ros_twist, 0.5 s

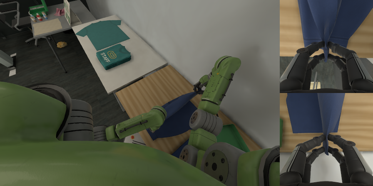R 535 -307 202, 0 0 -100, 67 74 0, 0, tips 18 -8 146, 18 8 147, -18 6 148, -18 -11 146. L 229 -30 99, -1 0 -100, -67 -74 1, 1, tips 18 8 147, 18 -9 147, -18 -8 147, -18 9 146. Base. Camera 97 17 790, 46 12 -88, 26 -97 0

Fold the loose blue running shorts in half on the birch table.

right_twist: {linear: {x: -0.003, y: -0.003, z: 0.001}, angular: {x: 0.00, y: 0.00, z: 0.00}}
right_gripper: {position: 0.000}
right_thumb: {thumb_x: 0.000, thumb_y: 0.000, thumb_z: 0.000}
right_index: {index_x: 0.000, index_y: 0.000, index_z: 0.000}
right_middle: {middle_x: 0.000, middle_y: 0.000, middle_z: 0.000}
right_ring: {ring_x: 0.000, ring_y: 0.000, ring_z: 0.000}
left_twist: {linear: {x: -0.003, y: -0.003, z: 0.001}, angular: {x: 0.00, y: 0.00, z: 0.00}}
left_gripper: {position: 0.000}
left_thumb: {thumb_x: 0.000, thumb_y: 0.000, thumb_z: 0.000}
left_index: {index_x: 0.000, index_y: 0.000, index_z: 0.000}
left_middle: {middle_x: 0.000, middle_y: 0.000, middle_z: 0.000}
left_ring: {ring_x: 0.000, ring_y: 0.000, ring_z: 0.000}
cmd_vel: {linear: {x: 0.000, y: 0.000}, angular: {z: 0.000}}
